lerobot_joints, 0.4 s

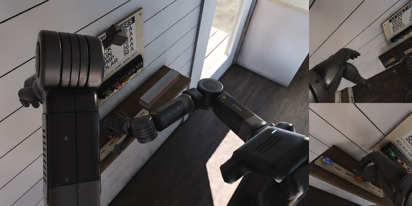R joints 88 23 -80 105 33 -88 78, 568 -30 79, 27 0 -96, 96 -1 27, 2, tips 16 39 123, 25 56 126, 6 56 125, -10 40 59, -21 40 54. L joints 156 23 -99 61 -71 101 -142, 453 152 505, 0 0 -100, -100 0 0, 96, tips 15 12 123, 21 -106 124, 4 -106 125, -13 -107 122, -28 -104 102. Torso joints 237. Base. Camera 128 289 906, 38 -51 -77, -79 -61 1
{"right_j1.pos": 87.6, "right_j2.pos": 23.5, "right_j3.pos": -79.7, "right_j4.pos": 104.7, "right_j5.pos": 33.2, "right_j6.pos": -88.1, "right_j7.pos": 77.5, "right_grip.pos": 2, "right_thumb_x.pos": 16.0, "right_thumb_y.pos": 38.6, "right_thumb_z.pos": 123.3, "right_index_x.pos": 25.0, "right_index_y.pos": 55.9, "right_index_z.pos": 126.2, "right_middle_x.pos": 5.5, "right_middle_y.pos": 55.6, "right_middle_z.pos": 124.7, "right_ring_x.pos": -9.5, "right_ring_y.pos": 40.2, "right_ring_z.pos": 59.1, "right_little_x.pos": -21.1, "right_little_y.pos": 39.6, "right_little_z.pos": 53.8, "left_j1.pos": 156.1, "left_j2.pos": 23.0, "left_j3.pos": -98.9, "left_j4.pos": 60.7, "left_j5.pos": -71.1, "left_j6.pos": 101.2, "left_j7.pos": -142.0, "left_grip.pos": 100, "left_thumb_x.pos": 15.1, "left_thumb_y.pos": 12.0, "left_thumb_z.pos": 123.1, "left_index_x.pos": 21.1, "left_index_y.pos": -105.6, "left_index_z.pos": 124.2, "left_middle_x.pos": 4.0, "left_middle_y.pos": -106.2, "left_middle_z.pos": 125.3, "left_ring_x.pos": -12.5, "left_ring_y.pos": -106.9, "left_ring_z.pos": 121.5, "left_little_x.pos": -28.1, "left_little_y.pos": -104.4, "left_little_z.pos": 102.2, "t1.pos": 236.9, "forward.pos": 0.0, "left.pos": 0.0, "turn_left.pos": 0.0}

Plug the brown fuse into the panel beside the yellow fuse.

{"right_j1.pos": 87.7, "right_j2.pos": 34.3, "right_j3.pos": -83.6, "right_j4.pos": 118.4, "right_j5.pos": 14.5, "right_j6.pos": -86.1, "right_j7.pos": 83.4, "right_grip.pos": 0, "right_thumb_x.pos": 21.1, "right_thumb_y.pos": 78.5, "right_thumb_z.pos": 98.3, "right_index_x.pos": 17.5, "right_index_y.pos": 29.2, "right_index_z.pos": 112.1, "right_middle_x.pos": 4.4, "right_middle_y.pos": 34.4, "right_middle_z.pos": 111.4, "right_ring_x.pos": -10.0, "right_ring_y.pos": 41.5, "right_ring_z.pos": 56.5, "right_little_x.pos": -21.2, "right_little_y.pos": 40.8, "right_little_z.pos": 51.8, "left_j1.pos": 156.3, "left_j2.pos": 22.7, "left_j3.pos": -98.9, "left_j4.pos": 60.2, "left_j5.pos": -71.1, "left_j6.pos": 101.4, "left_j7.pos": -142.3, "left_grip.pos": 100, "left_thumb_x.pos": 15.1, "left_thumb_y.pos": 12.0, "left_thumb_z.pos": 123.1, "left_index_x.pos": 21.1, "left_index_y.pos": -105.6, "left_index_z.pos": 124.2, "left_middle_x.pos": 4.0, "left_middle_y.pos": -106.2, "left_middle_z.pos": 125.3, "left_ring_x.pos": -12.5, "left_ring_y.pos": -106.9, "left_ring_z.pos": 121.5, "left_little_x.pos": -28.1, "left_little_y.pos": -104.4, "left_little_z.pos": 102.2, "t1.pos": 235.2, "forward.pos": 0.2, "left.pos": 0.0, "turn_left.pos": 0.0}
